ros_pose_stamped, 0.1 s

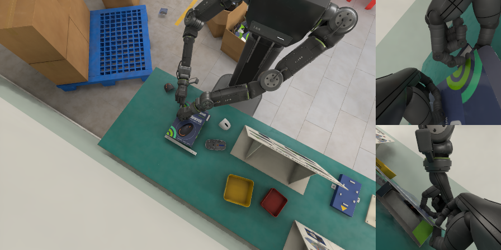R 530 -229 826, 66 28 -70, 64 29 72, 0, tips 14 31 90, 16 44 91, 5 36 56, -8 34 50, -18 33 45. L 598 -191 822, 38 3 -92, -47 87 -17, 0, tips 12 -34 88, 17 -42 89, 6 -38 52, -8 -36 47, -19 -35 42. Base. Camera 868 10 1776, -26 -16 -95, -51 86 -1
right_pose: {position: {x: 0.5299, y: -0.2294, z: 0.8264}, orientation: {x: 0.502, y: 0.772, z: 0.324, w: 0.216}}
right_gripper: {position: 0.0000}
right_thumb: {thumb_x: 0.0141, thumb_y: 0.0310, thumb_z: 0.0898}
right_index: {index_x: 0.0158, index_y: 0.0444, index_z: 0.0915}
right_middle: {middle_x: 0.0053, middle_y: 0.0364, middle_z: 0.0562}
right_ring: {ring_x: -0.0082, ring_y: 0.0339, ring_z: 0.0499}
right_little: {little_x: -0.0177, little_y: 0.0330, little_z: 0.0450}
left_pose: {position: {x: 0.5981, y: -0.1910, z: 0.8217}, orientation: {x: -0.255, y: 0.947, z: -0.036, w: 0.191}}
left_gripper: {position: 0.0000}
left_thumb: {thumb_x: 0.0125, thumb_y: -0.0338, thumb_z: 0.0876}
left_index: {index_x: 0.0170, index_y: -0.0420, index_z: 0.0887}
left_middle: {middle_x: 0.0056, middle_y: -0.0377, middle_z: 0.0524}
left_ring: {ring_x: -0.0082, ring_y: -0.0359, ring_z: 0.0471}
left_little: {little_x: -0.0187, little_y: -0.0352, little_z: 0.0424}
base: {forward: 0.0000, left: 0.0000, turn_left: 0.000}

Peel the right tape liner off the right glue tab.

right_pose: {position: {x: 0.5307, y: -0.2379, z: 0.8227}, orientation: {x: 0.503, y: 0.773, z: 0.320, w: 0.214}}
right_thumb: {thumb_x: 0.0167, thumb_y: 0.0456, thumb_z: 0.0801}
right_index: {index_x: 0.0200, index_y: 0.0274, index_z: 0.0799}
right_middle: {middle_x: 0.0053, middle_y: 0.0365, middle_z: 0.0545}
right_ring: {ring_x: -0.0082, ring_y: 0.0340, ring_z: 0.0491}
right_little: {little_x: -0.0176, little_y: 0.0339, little_z: 0.0437}
left_pose: {position: {x: 0.5968, y: -0.1894, z: 0.8094}, orientation: {x: -0.256, y: 0.947, z: -0.032, w: 0.192}}
left_thumb: {thumb_x: 0.0150, thumb_y: -0.0404, thumb_z: 0.0861}
left_index: {index_x: 0.0174, index_y: -0.0343, index_z: 0.0860}
left_middle: {middle_x: 0.0056, middle_y: -0.0377, middle_z: 0.0523}
left_ring: {ring_x: -0.0083, ring_y: -0.0362, ring_z: 0.0477}
left_little: {little_x: -0.0185, little_y: -0.0352, little_z: 0.0423}
base: {forward: 0.0000, left: 0.0001, turn_left: 0.000}
